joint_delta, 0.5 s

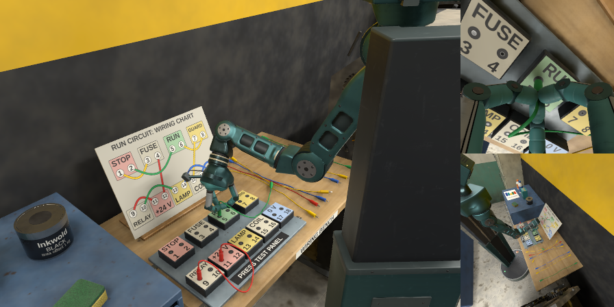R joints -59 19 84 41 -101 98, 229 383 72, 0 0 -100, 86 -51 0, 2, tips 0 -8 137, 9 5 137, -8 5 137. Torso joints 775. Base. Camera -655 310 757, 87 3 -48, 1 -100 -4

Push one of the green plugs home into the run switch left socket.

R500502471497520483519t500523477i471484466m528484466 B500500500
